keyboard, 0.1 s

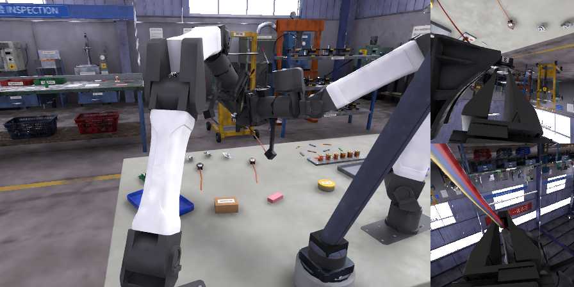R 77 215 812, -66 16 73, -74 5 -67, 16. L 59 185 821, 45 71 54, -77 0 64, 18. Camera 1233, 0 33 94, 100 1 0

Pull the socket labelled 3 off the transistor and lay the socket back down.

R> d12 f44 s6 k4 l8 x5 L> d3 r26 w6 i5 l2 x5
